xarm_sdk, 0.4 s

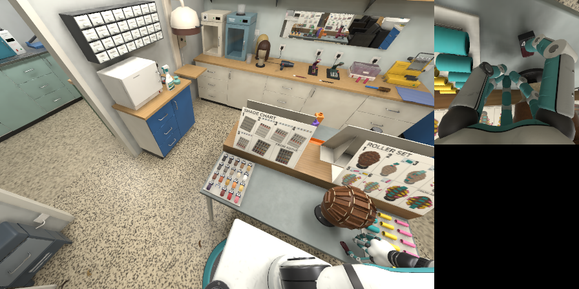R 385 -376 48, 40 19 -90, 54 74 40, 10, tips 0 -13 147, 60 -22 145, 8 10 147, -8 10 147, -12 -4 147. Base. Head 25 50. Camera 10 217 904, 58 27 -77, 42 -91 0
arm.set_servo_cartesian([384.5, -375.9, 47.9, 156.2, 11.1, 139.0])
arm.set_gripper_position(51)
arm.move_thumb(0.0, -12.7, 146.9)
arm.move_index(60.0, -22.2, 145.1)
arm.move_middle(7.7, 10.3, 147.3)
arm.move_ring(-7.5, 10.4, 146.6)
arm.move_little(-12.1, -3.8, 147.1)
base.move(0.0, 0.0, 0.0)
head.move(25.1, 50.0)

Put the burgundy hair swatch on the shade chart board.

arm.set_servo_cartesian([381.7, -375.2, 71.3, 156.2, 11.6, 139.3])
arm.set_gripper_position(45)
arm.move_thumb(0.0, -12.1, 146.7)
arm.move_index(71.9, -29.9, 144.1)
arm.move_middle(7.6, 10.2, 147.0)
arm.move_ring(-7.5, 10.3, 147.2)
arm.move_little(-11.5, -3.6, 146.9)
base.move(0.0, 0.2, 0.0)
